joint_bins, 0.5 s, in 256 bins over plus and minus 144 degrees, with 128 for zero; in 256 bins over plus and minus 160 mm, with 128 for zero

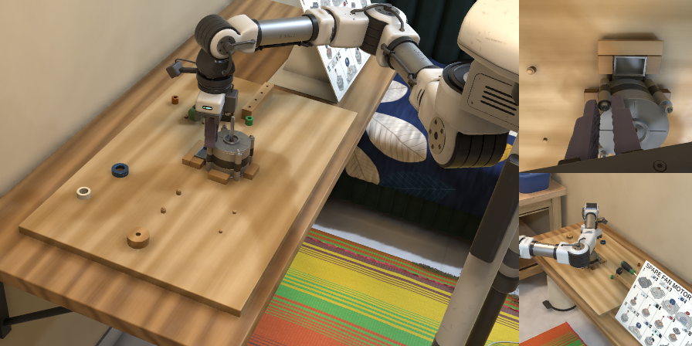R joints 42 91 -85 110 -87 95 -140, 695 106 97, 0 -1 -100, 48 -88 1, 14. Torso joints 619. Base. Camera -33 1008 898, 44 -66 -60, -79 -61 9

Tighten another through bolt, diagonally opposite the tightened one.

128 128 128 128 128 128 110 0 128 128 128 128
